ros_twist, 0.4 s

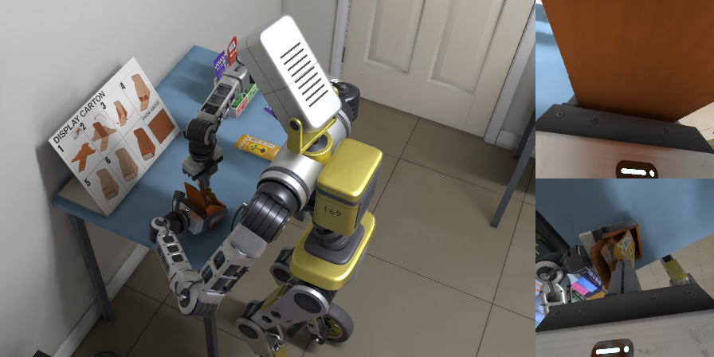R 342 29 924, 0 0 -100, -26 -97 0, 2. L 338 2 804, -26 -93 -28, -96 26 0, 83. Base. Camera -369 1041 2363, 29 -59 -76, -88 -47 2

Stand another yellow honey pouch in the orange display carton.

right_twist: {linear: {x: 0.011, y: 0.023, z: -0.007}, angular: {x: 0.00, y: 0.00, z: 0.00}}
right_gripper: {position: 0.000}
left_twist: {linear: {x: 0.000, y: 0.000, z: 0.000}, angular: {x: 0.00, y: 0.00, z: 0.00}}
left_gripper: {position: 0.078}
cmd_vel: {linear: {x: 0.000, y: 0.000}, angular: {z: 0.000}}
